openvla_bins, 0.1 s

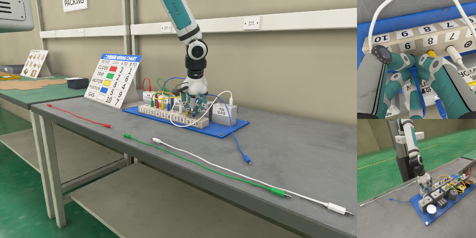R 62 -37 935, 0 81 58, 18 -57 80, 6, tips 0 -19 143, 9 -4 147, 5 5 143, -5 6 144, -12 -2 147. Camera 302, 2 -96 -29

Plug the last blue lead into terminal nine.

128 127 127 128 128 128 0 128 126 129 131 127 130 130 130 130 127 130 131 126 127 131
